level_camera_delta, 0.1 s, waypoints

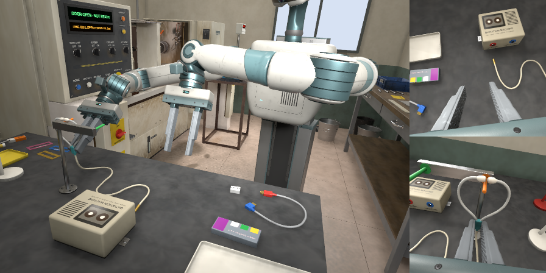R -358 331 710, -27 56 -79, -95 -1 32, 13. L -56 295 655, -15 91 -39, -94 0 35, 51. Base. Camera 442, 2 36 93, 100 -5 0

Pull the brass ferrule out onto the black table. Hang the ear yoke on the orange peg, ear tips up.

R500502500501500500487 L500500500500500499500 B500500500
